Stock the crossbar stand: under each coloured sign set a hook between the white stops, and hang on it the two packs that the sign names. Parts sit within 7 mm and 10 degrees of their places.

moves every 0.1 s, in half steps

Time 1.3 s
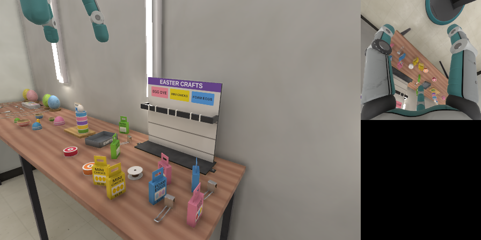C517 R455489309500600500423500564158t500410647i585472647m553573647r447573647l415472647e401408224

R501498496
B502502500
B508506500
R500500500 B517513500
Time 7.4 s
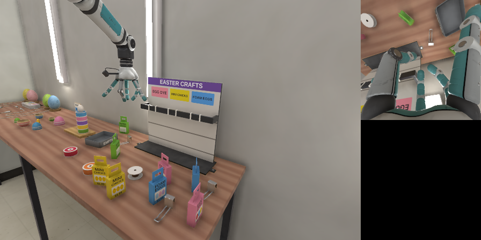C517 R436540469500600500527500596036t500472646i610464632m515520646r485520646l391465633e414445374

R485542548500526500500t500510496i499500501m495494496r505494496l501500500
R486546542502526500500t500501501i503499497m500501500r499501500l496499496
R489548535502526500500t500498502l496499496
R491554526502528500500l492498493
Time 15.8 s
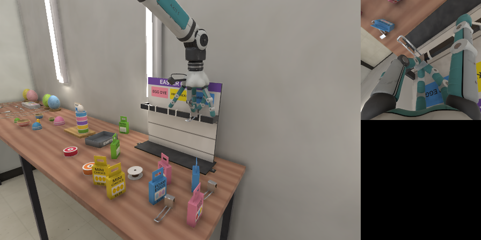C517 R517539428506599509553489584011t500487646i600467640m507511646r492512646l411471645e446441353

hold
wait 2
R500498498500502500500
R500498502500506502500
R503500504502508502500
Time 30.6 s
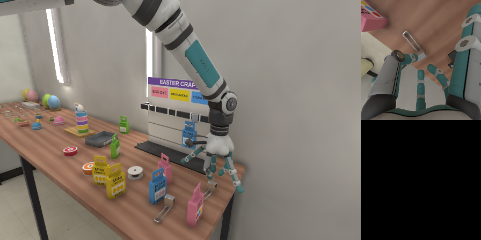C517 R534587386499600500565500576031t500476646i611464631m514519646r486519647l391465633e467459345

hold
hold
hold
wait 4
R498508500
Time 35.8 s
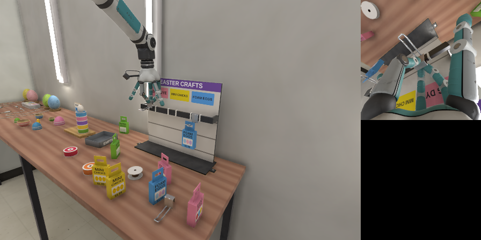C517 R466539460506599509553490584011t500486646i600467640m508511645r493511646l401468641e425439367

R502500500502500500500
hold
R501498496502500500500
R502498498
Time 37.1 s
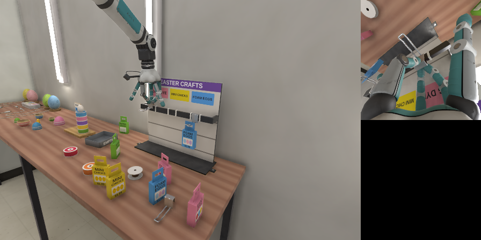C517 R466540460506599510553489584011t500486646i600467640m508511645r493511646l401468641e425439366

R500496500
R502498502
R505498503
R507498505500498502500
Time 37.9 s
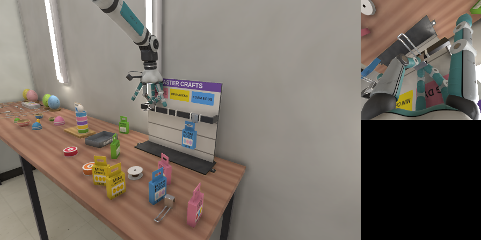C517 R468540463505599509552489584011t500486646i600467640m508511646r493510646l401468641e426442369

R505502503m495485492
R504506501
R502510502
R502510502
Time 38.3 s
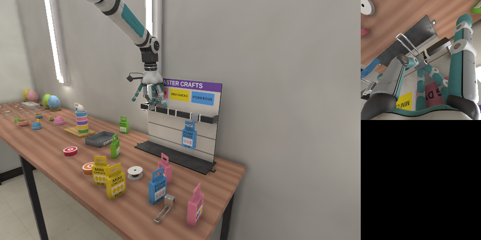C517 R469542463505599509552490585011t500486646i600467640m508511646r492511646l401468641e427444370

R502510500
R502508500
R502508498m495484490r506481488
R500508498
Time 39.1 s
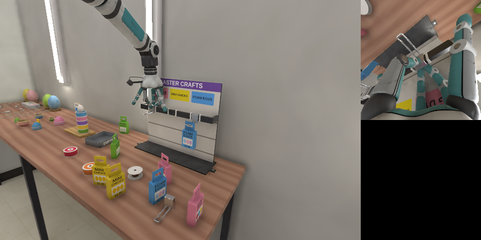C517 R468546463505599510552489584011t500486646i600467640m508511646r492511646l401468641e427445370

R499502496t500499500m500501500r500501500
Rm501500500r499500500
Rt500499499m501500499r499500499
Rm501500499r499500499
Rt500496500m503503499r497503499
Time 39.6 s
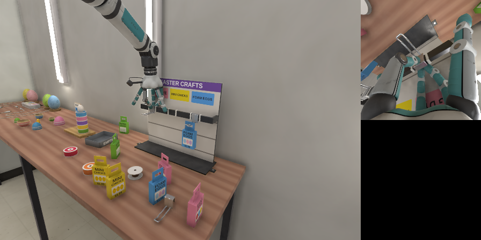C517 R468546463505599510552489584015t500484646i600467640m508513646r492513646l401468641e427445370

Rt500496500m504503499r496503499
Rm504503500r496503500
Rt500499500i504499497l496499497
R501492496502500498500i506498495m501501501r499501501l494498496
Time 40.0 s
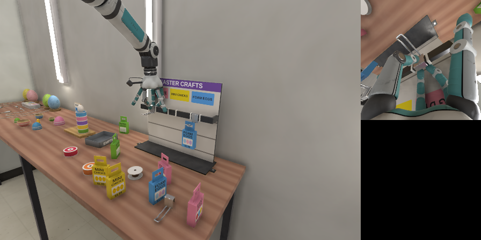C517 R468546463505599510552489584024t500480646i601467639m512516646r488516646l400468640e427445370

R499482494504500497500t500500501i505499496l490497492
R496472493505500497500i510497492
R493470487507498496500i510497492
R491474477505494497500t500499500m500501500r500501500l494498495
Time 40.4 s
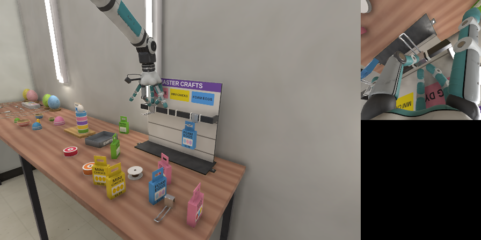C517 R467541461508599514551484584025t500480647i609465633m512516646r488516647l392465633e425440367

R490484461502486498500i506498495
R494496440500478500500l496499497
R502506420498472500500
R513516405498468500500
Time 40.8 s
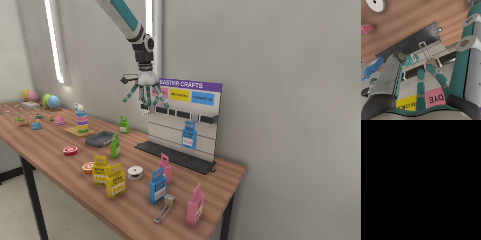C517 R467542448506599515536484592026t500479647i611464631m512517646r488517647l388464630e424432359

R522524399498466500500
R526528399498464500500i502499498l498499498
R528530400498464500500
R528530398498466500500l498499498
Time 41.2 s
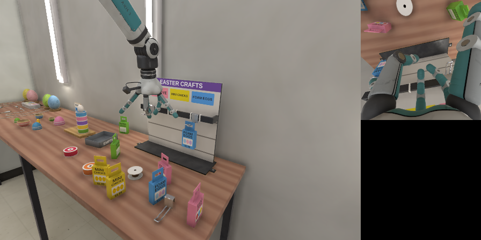C517 R472548427502599515510485598026t500479647i612463629m512517646r488517647l387463629e426425350

R528530398498466500500i501500499
R528528398498464500500
R530530398498464502500
R530530398500464502500
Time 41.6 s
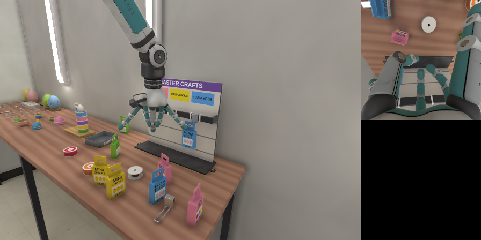C517 R478555406497599514485485598026t500479647i611464630m512517646r488517647l387463629e430423342

R528530398500464500500
R528530398500464500500
R528530398502464500500
R527530404502466500500
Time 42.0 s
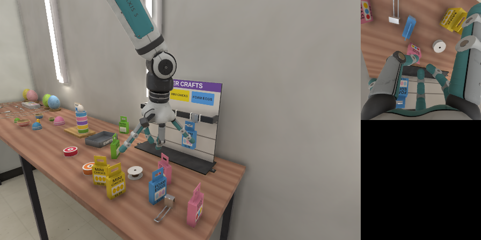C517 R485562384493599515460484590026t500479647i611464631m512517646r488517647l387463629e436422335

R523532414502468500500
R516532431500472500500
R511528453500478500500
R505520474500486500500
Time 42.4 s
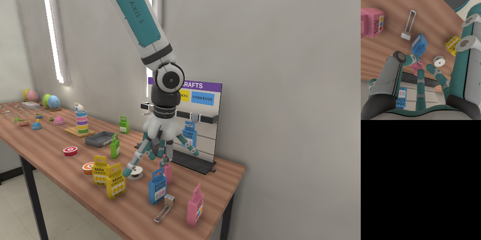C517 R488568372490598514444483581026t500479647i611464631m512517646r488517647l387463629e442424331

R500514490500492500500
R499506496
hold
R500498498
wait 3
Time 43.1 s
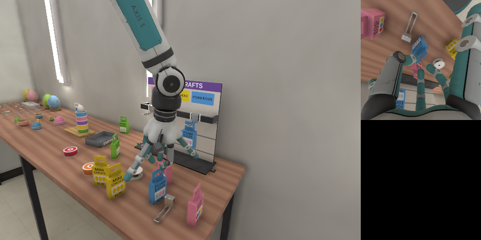C517 R488570371489598514442483580026t500479647i611464631m512517646r488517647l387463629e444425332

hold
R498500500
hold
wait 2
R498506498
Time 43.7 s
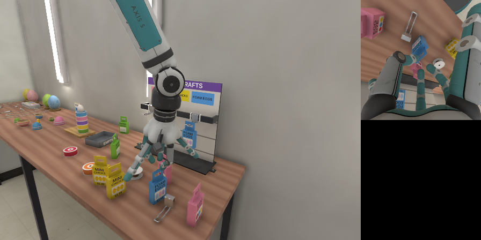C517 R488570372489598514442483580026t500479647i611464631m512517646r488517647l387463629e444425332

R498514498502498500500t500502500m499499500r501499500
R496524501t500505500m497496500r503496500
R496526501
R496520503t500505500m497496500r503496500
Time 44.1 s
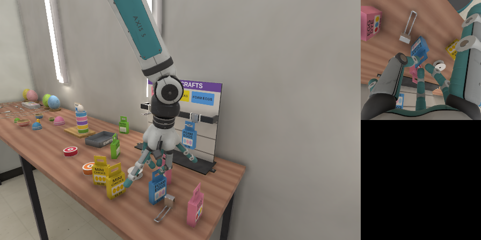C517 R487575372489598514442482579018t500483647i611464631m510514647r490514647l387463629e446428333

R496512501t500505500m497496500r503496500
R498506500t500505500m497496500r503496500
Rt500505500m497496500r503495500
R500498498t500505500m497495500r503495500
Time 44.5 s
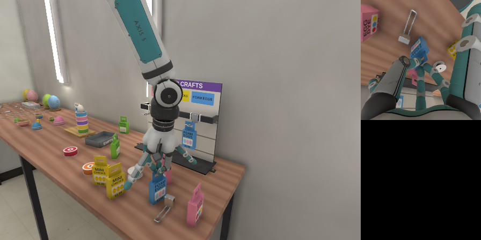C517 R487577372489598514441482579008t500489647i611464631m507510647r493510647l387463629e447429334

Rt500505500m497495500r504495500
Rt500505500m496495500r505494501
Rt500501499m495494501r504496500
Rt500505496i501500499m495496496r505495495l501500501
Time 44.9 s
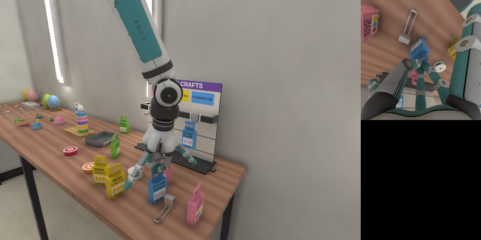C517 R487576372489598514441482579002t500492648i611464631m507507649r494507650l387463629e447429334

Rt500510493i498501502m493492492r507491491l504501504
Rt500514491i494502505m491491489r509490489l508502507
Ri493502506r509490491
Rt500512493i493502506l507502506
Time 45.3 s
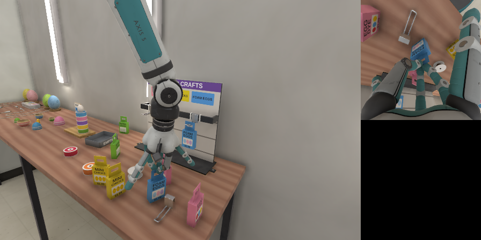C517 R487576372489598514441482579000t500493645i606466636m506506647r494506647l393465635e447429334

Ri494502505l506502505
R500496498r509489492l505502504
R501488496
R501476494500502498500
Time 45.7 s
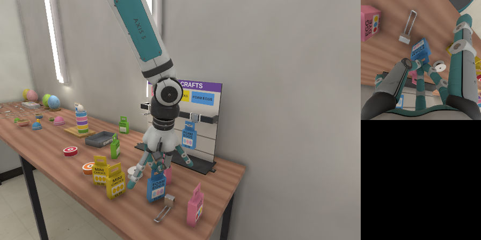C517 R487575372490598514442482579000t500494646i600468640m506506647r494507647l399467639e447428334

R503458493498510498500i499500500m491490492l502501501
R504446491496518501500
R506432489495526503500
R506424489494532501500r510489491l503501502
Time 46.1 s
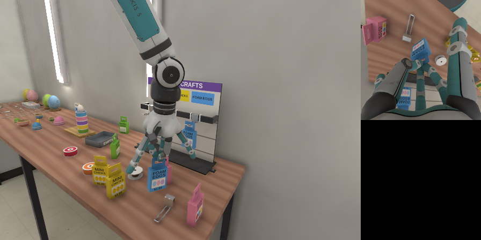C517 R489563370491599513454485588000t500494646i595469643m506506647r494507647l401468640e440423330

R507424492494536501500l505502503
R508430500494536501500
R513438514494534501500
R514448526494534501500l502501501
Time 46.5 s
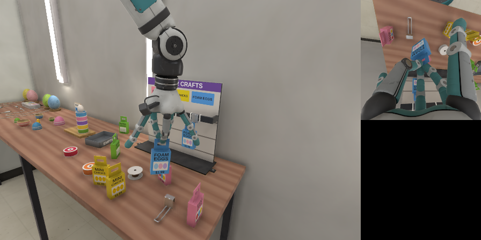C517 R491549372494599510479489597000t500494646i595469643m506506647r494507647l406470643e432417325

R516458539496536499500
R517468554496536499500t500511494l503501501
R518476566496534501500
R521482571496534501500
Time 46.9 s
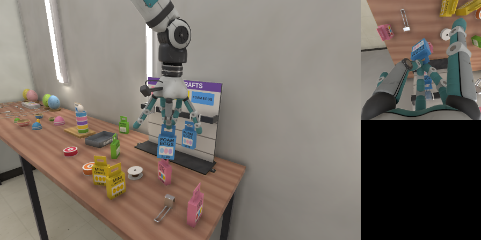C517 R495542384497600508505492600000t500494646i595469643m506506647r494507647l409471644e432418329

R523486571496536499500l503501501
R523492571496536499500
R524500568498536498500
R528508564498534498500
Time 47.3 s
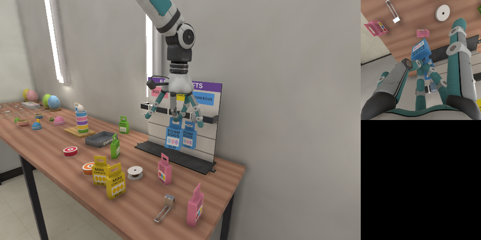C517 R500542400499600505531496595000t500494646i595469643m506506647r494507647l411471645e436423338

R529516559498534498500
R527522554499532496500
R523522540499526496500
R518518527500518498500
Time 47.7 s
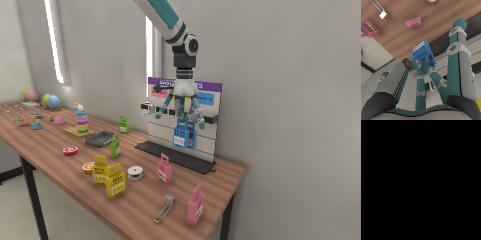C517 R505546410501600503549497587000t500494646i595469643m506506647r494507647l411471645e441431346

R511510514500510500500
R505504505502504500500
hold
hold
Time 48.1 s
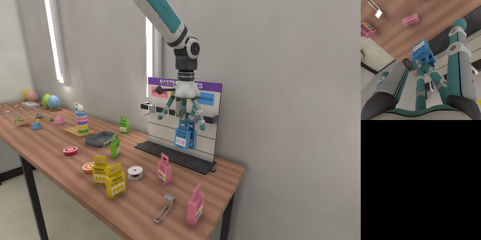C517 R507548412502600503553496585000t500494646i595469643m506506647r494507647l411471645e443434348

hold
hold
R500498500498502500500
R502500502495502503500
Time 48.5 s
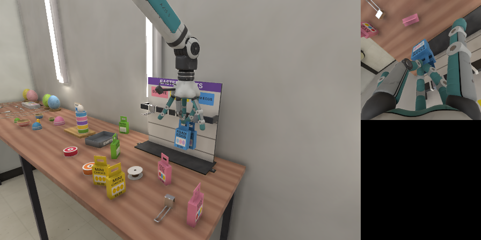C517 R507548412501600502554497584000t500494646i595469643m506506647r494507647l411471645e443434348

R507500505491502506500
R509500506489504506500
R508502507491502504500
R505502505495502503500
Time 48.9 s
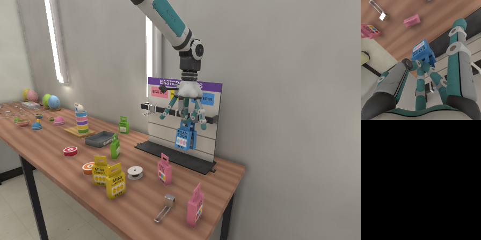C517 R509549414498600495555505583000t500494646i595469643m506506647r494507647l411471645e446439352

R505498505
R505498505
R506498507m492490493r511488491
R506500507
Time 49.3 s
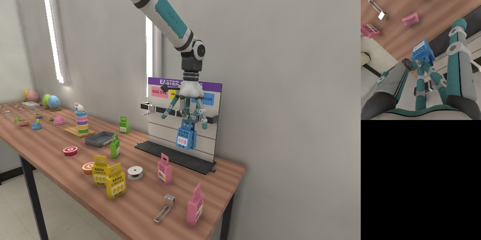C517 R510549416497600495555506583000t500494646i595469643m506507647r494507647l411471645e447441353

R506502507
R506502507504500497500
R505500505505500497500
R505500505505500497500
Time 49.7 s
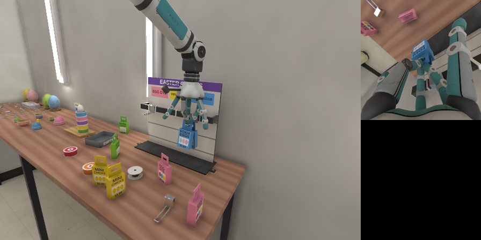C517 R511549418498600497555503583000t500494646i595469643m506506647r495507647l411471645e447442354

R505500505507500496500
R505502505509500494500
R505500505511500492500
R505500503511500492500
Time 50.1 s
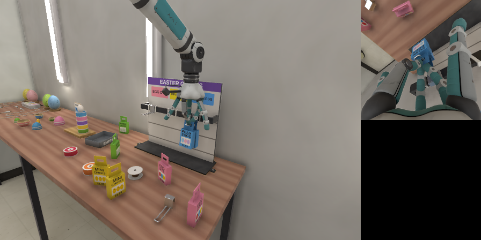C517 R512550420503600504555495583000t500494646i595469643m506506647r495507647l411471645e447441353

R505498503509500494500t500506496i503499498m495495496r506494495
R505498503t500501500i501500500m500499500r500499500
Rt500499500m500501500r500501500
Rm500501500r500501500
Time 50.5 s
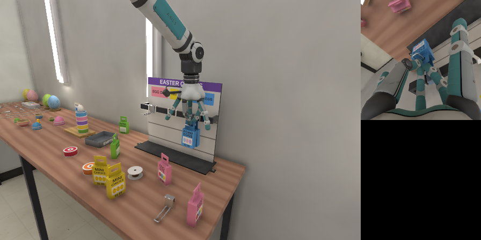C517 R513550421505600506555492583003t500492647i595469643m507508648r493508648l411471645e446440353

R500498498t500499499m500501499r500500499
Rt500499499m501501499r499501499l498499499
Rt500495499i504499497m502503499r498503499l494498497
Rt500493500i510497493m502504499r498504499l486495492
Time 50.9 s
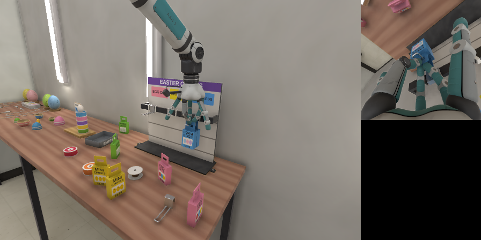C517 R513550421505600506555492583008t500489646i596469642m508509647r492510647l408470643e446440353

Rt500495501i513496491l484495490
Ri513496490m500502500l485495490
R499494496i506498494l489496491
R497484496i504498496l493497494
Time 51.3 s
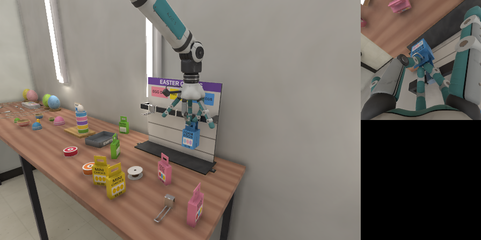C517 R513550421505600506555492583014t500485647i608465633m509512647r491512647l391465632e446440352

R496476493t500498500i504498496m501502500r499502500l495498496
R493474487500504500500t500494500m503505500r497504500
R489476478500510500500r497504500
R486486464500520500500
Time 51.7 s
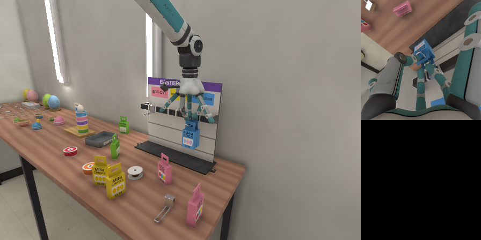C517 R512545418505600506559492580023t500480647i612463630m511516647r489515647l387463629e444436350

R486496450500526500500
R489506439500532500500r499501500
R494512434500536498500
R500518431498536498500
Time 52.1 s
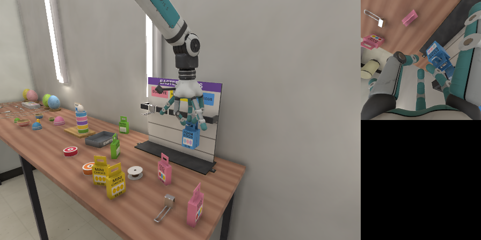C517 R510547405508600504577491563025t500479647i612463630m512517647r488517647l387463629e442430344

R502522430498536498500
R504524432500536498500
R506526431500536498500
R506524429499536496500
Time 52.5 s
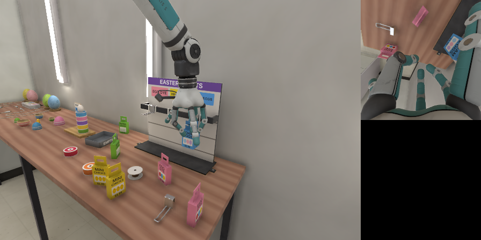C517 R511552390510600501591491540025t500479647i612463630m512517647r488517647l387463629e442428340

R504524430499534496500
R504524430501534496500
R506524431502536498500
R506524431501536496500
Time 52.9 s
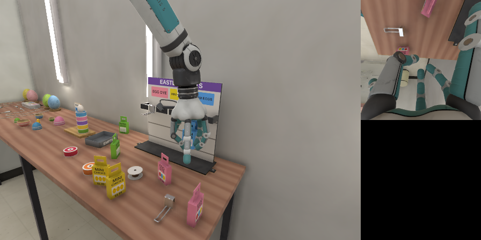C517 R512557377512599500598488519025t500479647i612463630m512517647r488517647l387463629e443426335

R506524431501536496500
R504524432501536496500
R504526432501536496500
R505528438501534496500
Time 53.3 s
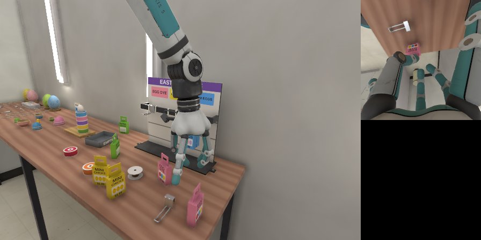C517 R514564361515599497598485489025t500479647i612463630m512517647r488517647l387463629e445426331

R505528446501532496500
R504526462501526496500
R503520477502518498500
R500514490500510498500
